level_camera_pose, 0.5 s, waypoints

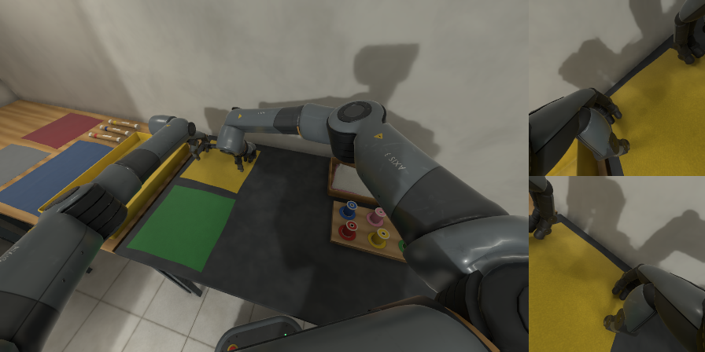R -80 546 556, 0 100 0, 34 0 94, 40, tips 17 18 124, 26 75 124, 6 75 124, -13 40 66. L -267 542 618, -1 100 2, -33 1 -94, 40, tips 17 -19 123, 26 -75 125, 6 -75 125, -13 -40 67. Base. Head -12 48. Camera 554, 0 74 67, 100 0 0
R480637389500600500534500594040t500500500i500500500m500500500r500500500 L433636404499600502467501406040t500500500i500500500m500500500r500500500 B500500500 E500500

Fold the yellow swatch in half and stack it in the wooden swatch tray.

Rr500500499 L433636405499600502467501406039
